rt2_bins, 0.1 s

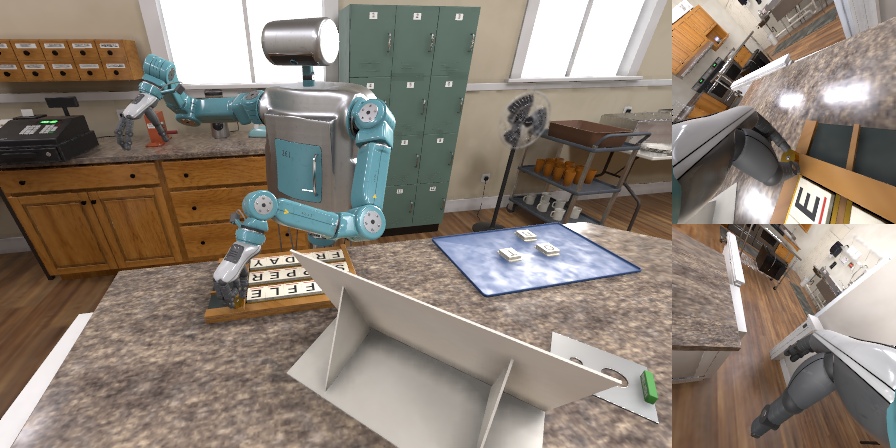R 421 -343 314, 0 0 -100, 100 0 0, 96, tips 15 -12 123, 21 106 124, 4 106 125. L 557 178 55, 0 1 -100, -99 -15 0, 8, tips 14 -29 124, 16 -62 124, 6 -43 66. Base. Camera 864 675 542, -72 -51 -48, -57 82 -1

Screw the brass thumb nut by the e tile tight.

0 128 128 128 128 128 128 0 128 128 128 128 128 128 128 128 128 128 128 128 129 128 89 255 128 130 129 128 126 129 128 128 127 128 128 128
